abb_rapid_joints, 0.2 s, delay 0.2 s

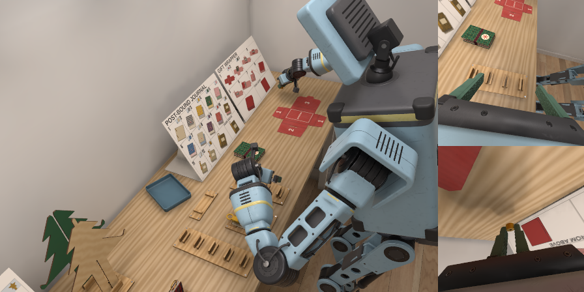R joints 87 66 -97 69 52 -37 -116, 574 -638 56, 53 -36 -77, 56 83 0, 16. L joints 46 46 -41 124 -98 70 -36, 367 105 133, 0 -70 -71, -100 0 1, 110. Torso joints 472. Base. Camera 4 979 1056, 41 -66 -64, -88 -47 -7
T_ROB_R: MoveAbsJ [87.2,66.2,-96.5,68.6,51.9,-36.8,-116.4], vmax, fine, tool0;
T_ROB_R: g_MoveTo 15.7;
T_ROB_L: MoveAbsJ [45.8,46.4,-40.7,124.1,-98.4,70.5,-36.0], vmax, fine, tool0;
T_ROB_L: g_MoveTo 110.0;
Set_torso [472.3];
Set_base [0.0,0.0,0.0];

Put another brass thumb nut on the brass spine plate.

T_ROB_R: MoveAbsJ [91.9,69.8,-94.3,73.7,54.7,-43.1,-121.0], vmax, fine, tool0;
T_ROB_R: g_MoveTo 0.0;
T_ROB_L: MoveAbsJ [45.8,46.4,-40.7,124.0,-98.4,70.5,-35.9], vmax, fine, tool0;
Set_base [-0.1,0.2,0.0];
